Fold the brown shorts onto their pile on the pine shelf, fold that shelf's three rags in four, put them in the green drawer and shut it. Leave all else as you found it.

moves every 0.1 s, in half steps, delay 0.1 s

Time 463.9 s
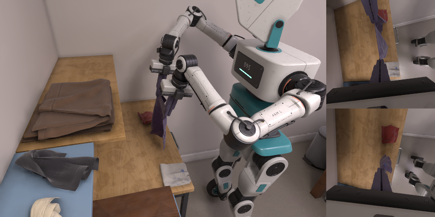C534 R498632478483598495595517524002e541550548 L508633439478595520596518524002e561601369

hold
hold
hold
hold
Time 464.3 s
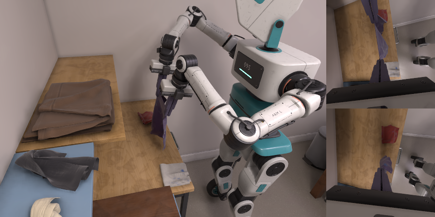C534 R498632478483598495595517524002e541550548 L508633439478595520596518524002e561601369

hold
hold
hold
R500500503500500500509
hold
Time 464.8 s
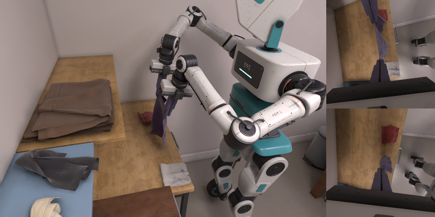C534 R498633478483598495596517524002e541550548 L508633439478595520596518524002e561601369

R498500506
R496500507
R496500510
R498500511503500500500
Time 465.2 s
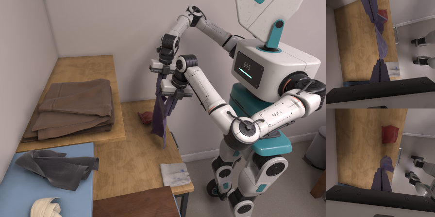C534 R498632479483598495596518524002e541550548 L508633439478595520596518524002e561601369

R498500511
R496500510
R498500509
hold
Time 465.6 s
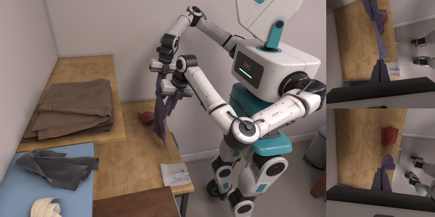C534 R498632480483599495596517524002e541550549 L508633439477595520596518524002e561601369

hold
hold
hold
hold
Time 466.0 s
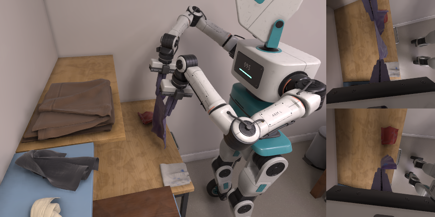C534 R498632480483599495596517523002e541550549 L508633439477595520596518524002e561601369

hold
hold
hold
hold
